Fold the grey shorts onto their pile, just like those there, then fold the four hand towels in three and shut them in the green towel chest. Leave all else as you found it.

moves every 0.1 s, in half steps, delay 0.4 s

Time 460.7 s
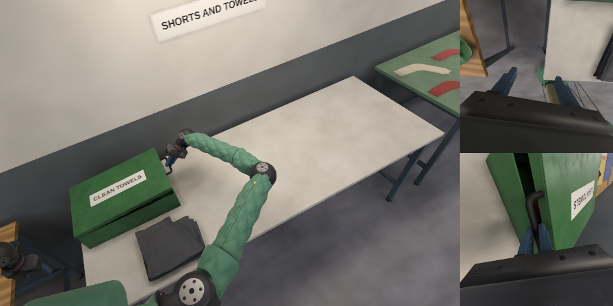C547 R374781490438571466438429466012e506731427 L275757337500600500596500530076e207703231

R500510500
R500508500
R500506500
R500502500
hold
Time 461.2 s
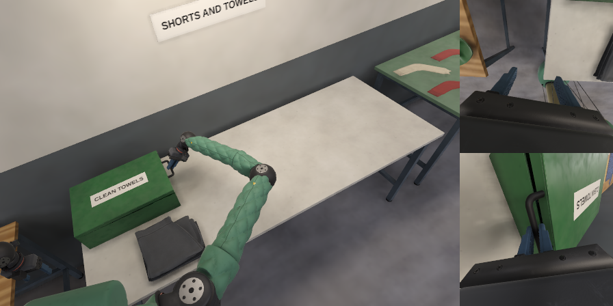C547 R375788490438571466438429466012e506734427 L275757337500600500596500530076e207703231

hold
hold
R500496500502502501490
R500500500500502500516
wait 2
R498500499
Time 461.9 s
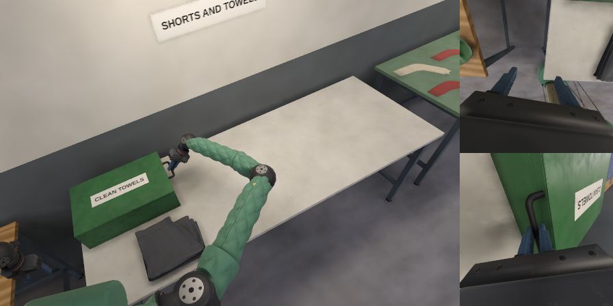C547 R375790490438571467438429466012e506735427 L275757337500600500596500530076e207703231

R501496498
R507488500
R518476506
R534458515
R548444520500500500508
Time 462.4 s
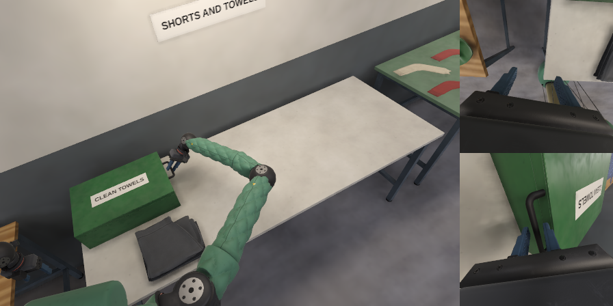C547 R375791490438571467437429467028e505735427 L275757337500600500596500530076e207703231

R557444507502500497500e517478493
R561450487505500494516e529474487
R563454471504500491500e541474478
R567458462505500489508e546476474
R567458459507500487500
